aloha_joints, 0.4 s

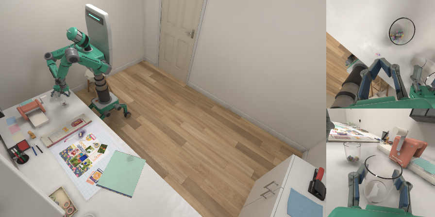R joints 74 31 69 108 -39 34 115, 535 11 808, 63 75 -17, 77 -64 0, 64. L joints 136 1 26 112 -36 -32 114, 441 140 841, 0 0 -100, 89 -45 0, 0. Torso joints 235. Base. Camera 700 1708 2104, -52 -44 -73, -70 71 7
[2.377, 0.021, 0.451, 1.959, -0.634, -0.566, 1.982, 0.00, 1.294, 0.549, 1.212, 1.881, -0.677, 0.598, 2.007, 0.55, 0.235, 0.000, 0.000, 0.000]

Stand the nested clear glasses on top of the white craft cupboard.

[2.346, 0.104, 0.513, 1.928, -0.752, -0.655, 1.732, 0.00, 1.294, 0.548, 1.212, 1.880, -0.676, 0.598, 2.006, 0.43, 0.236, 0.000, 0.000, 0.000]
